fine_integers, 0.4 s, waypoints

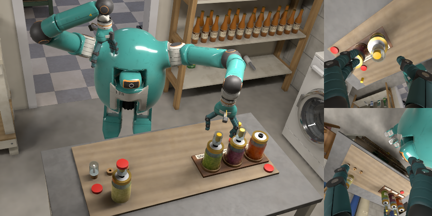R 284 -114 396, 0 0 -100, -85 53 0, 126, tips 0 -75 146, 12 74 147, -12 74 147. L 544 392 244, 0 0 -100, -25 -97 0, 84, tips 0 51 145, 12 -50 146, -12 -50 147. Base. Camera 1677 14 1259, -77 8 -63, 3 99 10
28364,-11373,39604,-15225,27476,-14,12610,0,-7490,14558,1152,7364,14674,-1151,7364,14674,54393,39182,24438,31160,-3905,4,8401,0,5138,14499,1152,-4984,14650,-1152,-4962,14673,0,0,0

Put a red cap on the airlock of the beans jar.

28374,-11374,39588,-15225,27478,-11,12610,0,-7487,14559,1151,7361,14675,-1151,7361,14675,54578,38796,24593,31176,-3357,-8,7109,0,4438,14599,1152,-3984,14650,-1151,-3962,14673,2,-9,-1
